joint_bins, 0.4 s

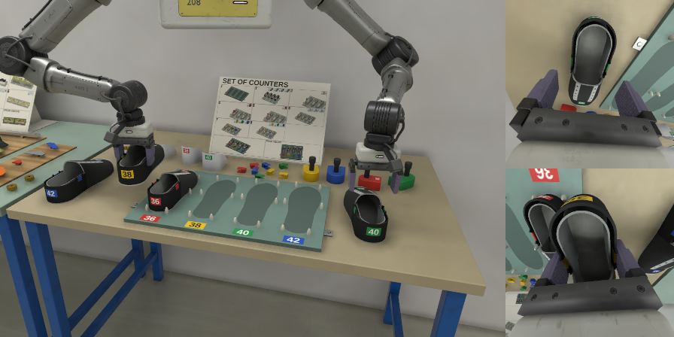R joints -20 53 -44 135 17 -82 78, 140 -247 132, -1 0 -100, -31 -95 0, 72. L joints 23 50 -52 99 48 -77 19, 413 321 120, 0 1 -100, -35 -94 -1, 94. Torso joints 542. Base. Camera 1186 -203 538, -89 24 -39, 26 97 2

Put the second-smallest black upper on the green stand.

165 79 125 128 133 68 136 167 128 128 128 128 128 128 128 254 128 128 128 128
